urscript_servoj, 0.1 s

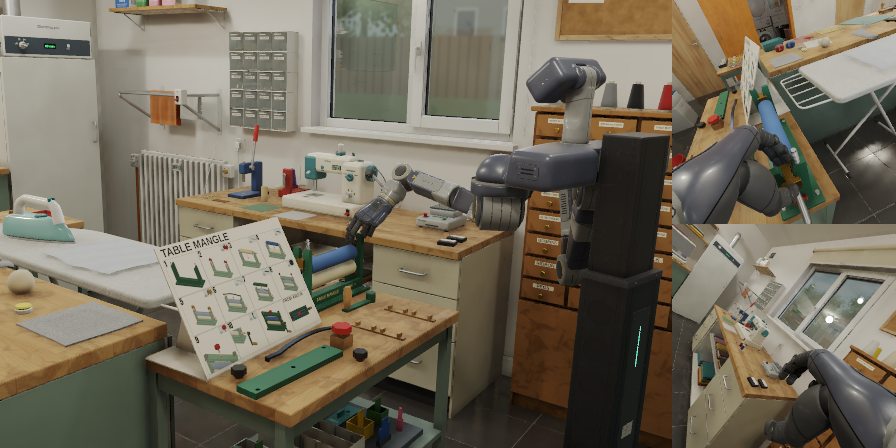R joints 47 34 -7 127 22 -88 -4, 461 -422 279, 55 -20 -81, 76 -28 59, 56, tips 15 11 125, 23 82 126, 7 82 125, -10 40 66, -22 39 60. L joints -45 79 68 48 -109 -87 109, 636 139 156, 37 10 -92, 23 -97 -2, 26, tips 15 -26 124, 24 -67 125, 6 -67 125, -10 -43 56, -22 -41 51. Torso joints 553. Base. Camera -821 1450 644, 74 -63 -22, -64 -77 3
servoj([0.8260, 0.5899, -0.1203, 2.2184, 0.3766, -1.5306, -0.0619]) # right
rq_move(106) # right
set_thumb([0.015, 0.011, 0.125]) # right
set_index([0.023, 0.082, 0.126]) # right
set_middle([0.007, 0.082, 0.125]) # right
set_ring([-0.010, 0.040, 0.066]) # right
set_little([-0.022, 0.039, 0.060]) # right
servoj([-0.7854, 1.3830, 1.1948, 0.8415, -1.9108, -1.5269, 1.9095]) # left
rq_move(186) # left
set_thumb([0.015, -0.026, 0.124]) # left
set_index([0.024, -0.067, 0.125]) # left
set_middle([0.006, -0.067, 0.125]) # left
set_ring([-0.010, -0.043, 0.056]) # left
set_little([-0.022, -0.041, 0.051]) # left
set_torso([0.553])
set_base([0.000, 0.000, 0.0000])

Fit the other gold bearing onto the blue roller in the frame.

set_ring([-0.010, 0.040, 0.065]) # right
set_little([-0.021, 0.039, 0.059]) # right
servoj([-0.7828, 1.3825, 1.1964, 0.8388, -1.9082, -1.5257, 1.9112]) # left
rq_move(188) # left
set_thumb([0.015, -0.025, 0.124]) # left
set_index([0.024, -0.068, 0.125]) # left
set_middle([0.006, -0.068, 0.125]) # left
set_ring([-0.010, -0.042, 0.056]) # left
set_little([-0.021, -0.041, 0.050]) # left
set_base([0.000, 0.000, -0.0002])
